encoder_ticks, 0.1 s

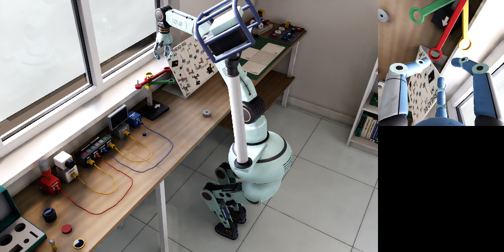R joints 8 23 54 3 90 -3, 552 -68 299, 4 2 -100, 100 -9 4, 49, tips 0 -33 146, 28 16 147, -28 17 147. Torso joints 145. Base. Camera -615 1403 1309, 44 -64 -63, -83 -56 0
2144,2305,2664,2086,3072,2010,49,0,-33,146,28,16,147,-28,17,147,145,0,0,2048

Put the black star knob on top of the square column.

2145,2304,2665,2086,3071,2009,49,0,-32,147,28,16,147,-28,17,146,145,-5,-24,2048
